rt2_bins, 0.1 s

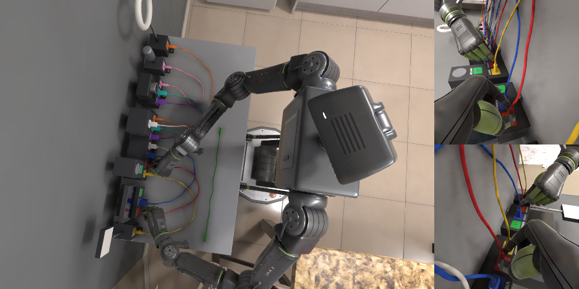R 570 127 48, 80 -1 -60, 0 100 -1, 1, tips 14 35 125, 16 56 126, 6 44 64, -10 43 57, -22 42 52. L 565 325 48, 76 -1 -64, -2 100 -3, 0, tips 14 -36 124, 16 -58 125, 6 -45 64, -10 -43 57, -22 -41 52. Base. Camera 302 149 1131, 2 -14 -99, -99 -14 1

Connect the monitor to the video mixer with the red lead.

0 128 128 128 128 128 128 255 128 128 128 128 128 128 128 129 127 128 128 128 128 128 128 129 128 128 128 128 128 255 128 128 128 128 128 128 128 128 128 128 128 128 128 128 128 128 128 128
